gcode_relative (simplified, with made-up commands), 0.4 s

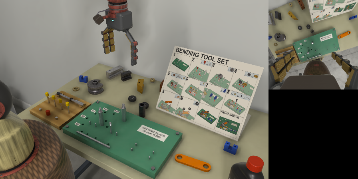R 496 27 335, 0 0 -100, 0 -100 0, 132. Base. Camera -4 -655 754, 53 65 -55, 76 -65 -3

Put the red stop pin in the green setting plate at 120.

G91 G1 X-34.2 Y42.8 Z-13.1 A0.3 B-0.1 C0.0 S89.0
